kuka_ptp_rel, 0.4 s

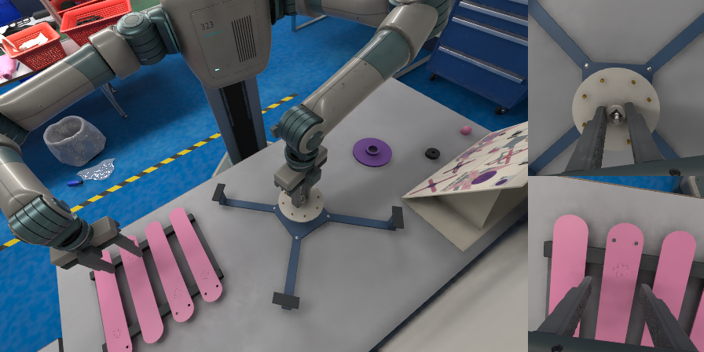R joints 78 74 -84 102 -94 86 -160, 533 -512 57, 0 0 -100, -16 99 0, 67. L joints 100 13 -107 93 -80 74 -82, 597 -12 94, 0 0 -100, -36 93 0, 27. Torso joints 659. Base. Camera 887 -167 680, -56 13 -82, 39 91 -12

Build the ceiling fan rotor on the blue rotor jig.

L: PTP_REL {A1 -0.99, A2 -0.04, A3 -0.49, A4 -0.14, A5 -0.96, A6 -0.69, A7 0.10}
L: GRIP(0.2)
